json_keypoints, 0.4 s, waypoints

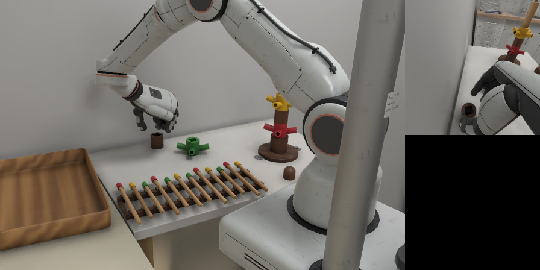R 761 -72 78, 42 -20 -88, -43 -90 0, 37, tips 22 26 176, 21 107 178, 9 62 106, -14 57 94, -30 56 85. Base. Camera -327 658 617, 70 -59 -40, -64 -77 2
{"arm": {"points": [710.3, -47.5, 183.6, 773.4, -46.4, 77.7, 748.9, -97.6, 77.8], "thumb": [21.8, 26.2, 176.2], "index": [21.3, 106.7, 177.7], "middle": [9.2, 61.8, 105.6], "ring": [-13.8, 57.4, 93.5], "little": [-30.0, 55.5, 84.7]}, "base": [0.0, 0.0, 0.000]}

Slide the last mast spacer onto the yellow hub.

{"arm": {"points": [710.1, -49.2, 141.8, 772.2, -48.3, 35.3, 747.3, -99.4, 35.4], "middle": [9.2, 61.9, 105.3], "ring": [-13.9, 57.4, 93.2], "little": [-30.5, 55.3, 84.9]}, "base": [-0.1, 0.0, 0.000]}
